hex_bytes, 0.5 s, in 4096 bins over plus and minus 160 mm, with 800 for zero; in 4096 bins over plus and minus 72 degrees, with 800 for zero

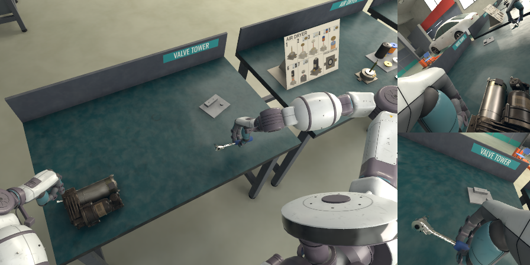R 240 1045 710, -10 98 -20, -38 15 91, 12, tips 20 42 153, 35 74 155, 8 75 154. L -463 968 412, 6 98 17, -35 18 -92, 0, tips 30 -55 100, 26 -60 154, 8 -54 93. Base. Camera 1134, 4 81 58, 100 -5 0

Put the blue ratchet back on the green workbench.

5688E29B97B376C770FFA8008008008048007F4800800800800800800800800800FFF800800800800800800800800800800800800
